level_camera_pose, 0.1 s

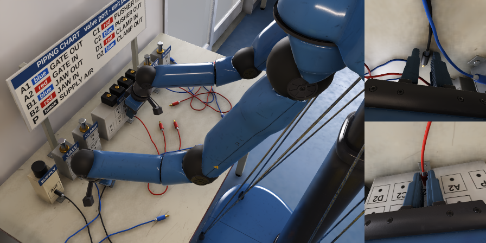R -146 977 884, -29 94 17, -49 0 -87, 12. L -203 1012 612, 11 94 33, -95 0 33, 23. Base. Camera 1030, 3 76 65, 100 -4 0
R463744471471594517451500413012 L449753403511594533405500533023 B500500500

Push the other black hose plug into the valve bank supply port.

R463744471470594517452500413007 L449753403511594533405500533007
